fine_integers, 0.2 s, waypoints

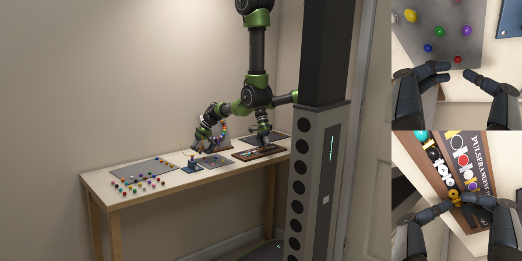R 258 -90 831, 0 -5 -100, 90 -43 2, 12, tips 0 -15 129, 12 14 130, -12 13 130. L 405 210 837, 11 -9 -99, 32 94 -6, 20, tips 0 19 129, 12 -18 130, -12 -18 131. Base. Camera -921 1343 1487, 74 -61 -29, -63 -77 -1
25850,-8954,83113,26237,16512,-424,1182,0,-1537,12872,1152,1429,13027,-1152,1281,12971,40522,21025,83718,4916,29774,-1150,1966,0,1888,12949,1152,-1787,13040,-1152,-1788,13068,0,0,0

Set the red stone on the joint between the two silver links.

25878,-8430,82760,26202,16570,-429,905,0,-1403,12844,1152,1208,12921,-1151,1268,12978,40500,20931,82940,4916,29776,-1152,1934,0,1893,12943,1151,-1742,13072,-1152,-1743,13096,4,-2,0
